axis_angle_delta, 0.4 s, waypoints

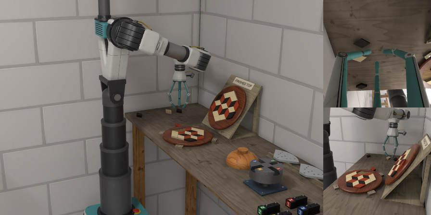R 451 186 857, -4 -5 -100, -48 -87 6, 43, tips 0 -28 199, 24 14 199, -24 14 200. Base. Camera -618 -1912 1596, 40 87 -30, 91 -42 0

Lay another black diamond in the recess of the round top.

position: 3.5 6.3 -0.7; rotation: 0.84 -0.52 0.14 3.6; gripper: 4.3; thumb: 0.0 0.0 0.0; index: -0.1 0.0 0.0; middle: 0.0 0.0 0.0
base: 0.0 0.0 0.0
